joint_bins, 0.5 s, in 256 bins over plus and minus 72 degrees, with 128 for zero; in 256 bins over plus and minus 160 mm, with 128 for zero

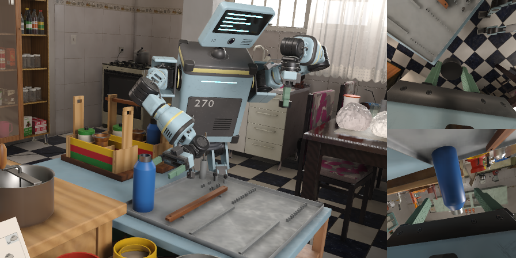R joints 112 23 -125 83 -152 98 -50, 649 -322 906, 59 -77 -25, 79 61 0, 104. L joints 143 28 -101 79 114 -97 122, 545 162 1147, 0 0 -100, -95 32 0, 46. Torso joints 430. Base. Camera 2023 -509 1397, -95 21 -23, 19 98 7

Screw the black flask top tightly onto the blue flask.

127 128 128 126 127 125 128 241 128 101 127 96 132 125 139 83 127 128 128 128
